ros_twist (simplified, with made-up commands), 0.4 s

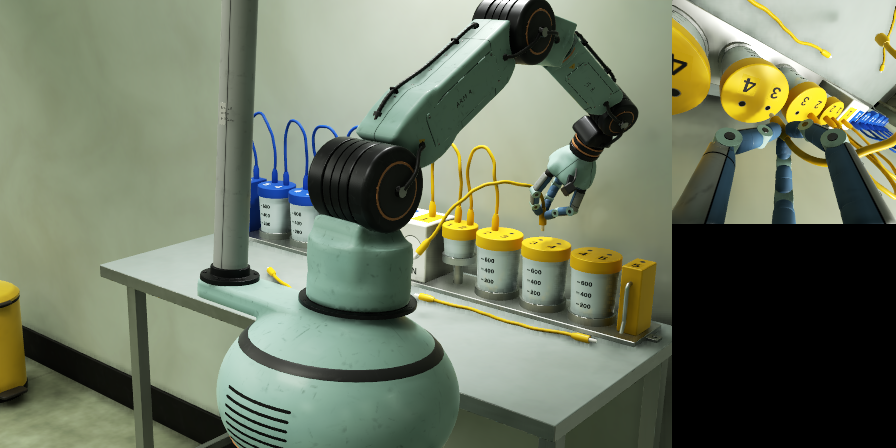R 642 83 206, 7 52 -85, 3 85 52, 7, tips 0 -12 144, 11 5 145, -10 5 145. Base. Camera -970 -802 676, 72 64 -27, 67 -75 0

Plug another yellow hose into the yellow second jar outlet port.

twist: {linear: {x: 0.001, y: 0.001, z: -0.003}, angular: {x: 0.00, y: 0.00, z: 0.00}}
gripper: {position: 0.017}
thumb: {thumb_x: 0.000, thumb_y: 0.000, thumb_z: 0.000}
index: {index_x: 0.000, index_y: 0.000, index_z: 0.000}
middle: {middle_x: 0.000, middle_y: 0.000, middle_z: 0.000}
cmd_vel: {linear: {x: 0.000, y: 0.000}, angular: {z: 0.000}}
